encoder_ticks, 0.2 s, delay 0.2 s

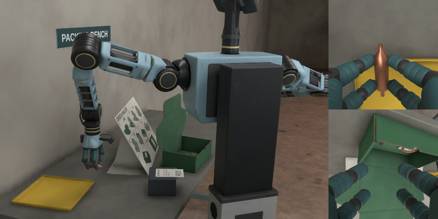R joints 34 71 -54 104 115 -50 -157, 454 -206 972, 16 72 -68, -97 24 2, 35, tips 19 -26 131, 19 26 131, -19 25 131, -19 -25 131. L joints 12 113 -64 121 86 -36 -11, 242 473 897, 0 0 -100, -88 47 1, 12, tips 19 11 130, 19 -17 131, -19 -15 131, -19 13 131. Torso joints 792. Base. Camera -1135 599 1493, 92 -28 -26, -29 -96 2
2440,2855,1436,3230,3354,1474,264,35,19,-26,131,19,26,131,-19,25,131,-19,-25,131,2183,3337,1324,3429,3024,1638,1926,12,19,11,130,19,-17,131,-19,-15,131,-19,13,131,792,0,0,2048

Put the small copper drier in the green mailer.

2440,2855,1436,3230,3354,1474,263,35,19,-25,130,19,26,131,-19,25,131,-19,-25,131,2173,3209,1423,3608,2768,1456,2256,0,19,-4,123,19,8,119,-19,8,120,-19,-10,119,792,0,0,2048
